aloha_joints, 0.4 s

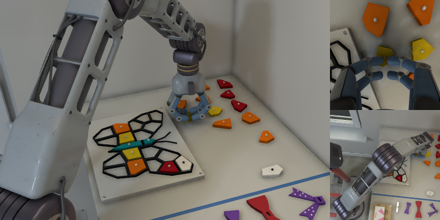R joints -45 41 89 0 51 55, 753 438 814, 0 0 -100, 98 -18 0, 7, tips 18 -11 130, 18 12 130, -18 12 131, -18 -12 130. Torso joints 298. Base. Camera 411 -519 1468, 23 82 -52, 95 -30 -5
[-0.785, 0.709, 1.554, -0.003, 0.882, 0.966, 0.05, 0.018, -0.011, 0.130, 0.018, 0.012, 0.130, -0.018, 0.012, 0.131, -0.018, -0.012, 0.130, 0.298, 0.000, 0.000, 0.000]

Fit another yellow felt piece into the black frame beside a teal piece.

[-0.785, 0.718, 1.558, -0.003, 0.868, 0.966, 0.00, 0.018, -0.011, 0.130, 0.018, 0.007, 0.130, -0.018, 0.004, 0.131, -0.018, -0.004, 0.130, 0.298, 0.000, 0.000, 0.000]
